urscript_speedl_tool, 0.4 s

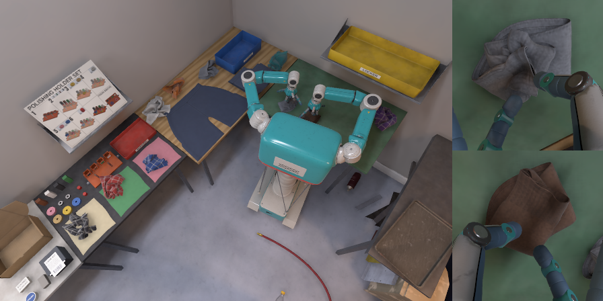R 475 1451 1006, 1 100 0, -43 0 90, 20, tips 0 -17 123, 95 0 110, 0 17 123, -95 0 110. L 337 1456 1136, 1 100 2, -64 2 -77, 20, tips 0 17 123, 96 0 108, 0 -17 123, -96 0 108. Base. Camera 2350, -7 89 45, 100 8 0

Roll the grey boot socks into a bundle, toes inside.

speedl(in_tool([0.000, 0.000, 0.000, 0.00, 0.00, 0.00]), a=5) # right
rq_move(213) # right
set_thumb([0.000, 0.000, 0.000]) # right
set_index([0.000, 0.000, 0.000]) # right
set_middle([0.000, 0.000, 0.000]) # right
set_ring([0.000, 0.000, 0.000]) # right
speedl(in_tool([-0.002, -0.002, -0.006, -0.04, 0.02, 0.02]), a=5) # left
rq_move(214) # left
set_thumb([0.000, 0.000, 0.000]) # left
set_index([0.000, 0.000, 0.000]) # left
set_middle([0.000, 0.000, 0.000]) # left
set_ring([0.000, 0.000, 0.000]) # left
set_base([0.000, 0.000, 0.000])
